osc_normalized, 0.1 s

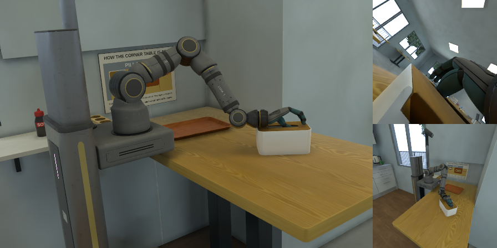R 549 -336 40, 60 -52 -62, 46 -41 79, 20, tips 12 22 104, 18 54 105, 3 55 105. Base. Camera -459 -1183 414, 52 81 -26, 83 -55 -6

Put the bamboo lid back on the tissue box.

[0.000, 0.000, 0.000, 0.000, 0.000, 0.000, -0.30, 0.000, -0.034, 0.000, 0.000, 0.034, -0.001, 0.000, 0.038, 0.000, 0.000, 0.000, 0.000]
